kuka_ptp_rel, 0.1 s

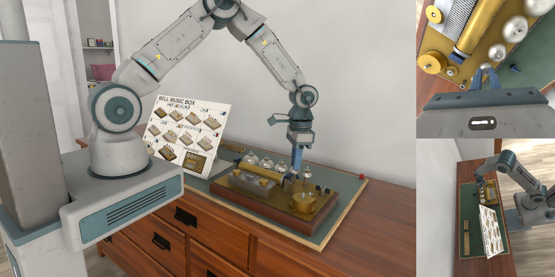R joints 20 45 -20 98 22 41 0, 506 -301 120, 0 0 -100, 78 63 0, 16. Torso joints 611. Base. Camera -273 -589 462, 72 62 -31, 65 -76 0

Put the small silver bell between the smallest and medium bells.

PTP_REL {A1 0.07, A2 0.24, A3 0.07, A4 -0.12, A5 0.06, A6 -0.09, A7 -0.03}
GRIP(0.0)
